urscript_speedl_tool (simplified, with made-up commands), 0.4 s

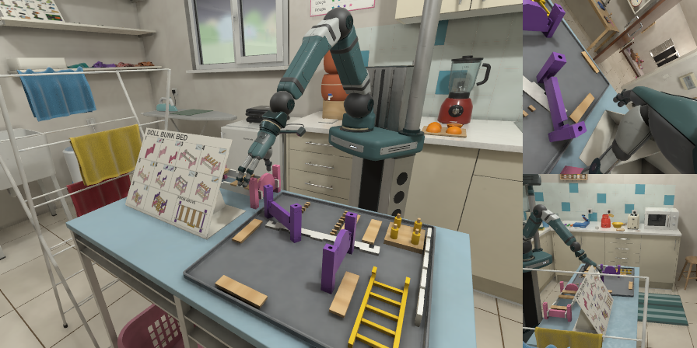R -27 312 758, -18 98 10, -54 -1 -84, 96, tips 15 -23 117, 21 117 117, 4 118 118. Base. Camera 462, -2 37 93, 100 4 0

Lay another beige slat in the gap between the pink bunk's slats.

speedl(in_tool([0.026, 0.153, 0.022, 0.02, 0.09, 0.02]), a=5)
rq_move(0)
set_thumb([0.000, 0.000, 0.000])
set_index([0.000, 0.000, 0.000])
set_middle([0.000, 0.000, 0.000])
set_base([0.000, 0.000, 0.000])
